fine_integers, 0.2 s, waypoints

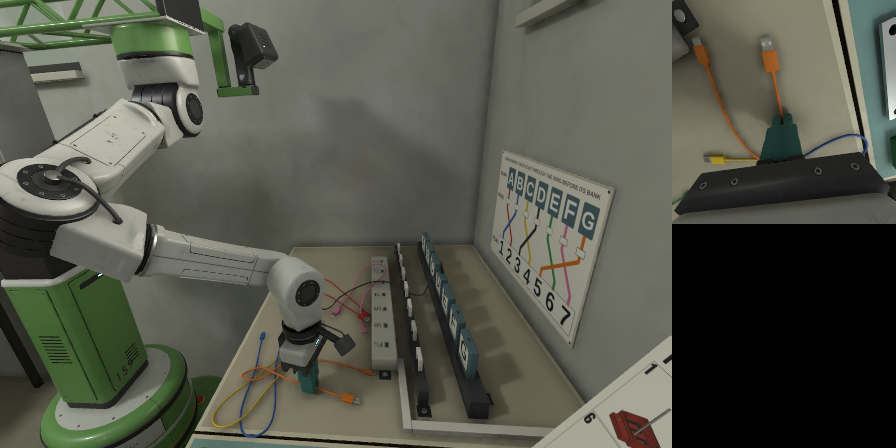R 630 -242 15, 0 0 -100, -26 -96 0, 2. Base. Camera 751 -680 514, -10 93 -36, 99 9 -6
63043,-24216,1506,-31119,4169,-62,244,0,0,0

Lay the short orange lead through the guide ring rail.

63048,-24205,1514,-31119,4159,-65,1644,-2,0,0
